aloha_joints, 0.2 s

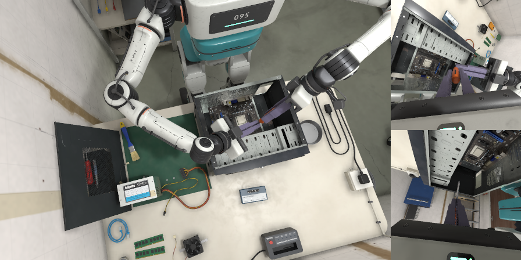R joints 83 40 -82 85 138 -67 -71, 468 -14 1019, -22 82 -53, -96 -27 0, 4. L joints 116 39 -101 106 -64 58 100, 457 23 1066, 14 -51 -85, 54 -67 50, 23. Torso joints 346. Base. Camera 609 -260 1802, -22 5 -97, 25 97 -1
[2.025, 0.681, -1.761, 1.859, -1.109, 1.018, 1.737, 0.18, 1.449, 0.692, -1.430, 1.488, 2.401, -1.167, -1.234, 0.03, 0.346, 0.000, 0.000, 0.000]

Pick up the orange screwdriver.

[2.025, 0.681, -1.761, 1.859, -1.109, 1.018, 1.737, 0.00, 1.448, 0.692, -1.429, 1.488, 2.401, -1.167, -1.235, 0.00, 0.346, 0.000, 0.000, 0.000]
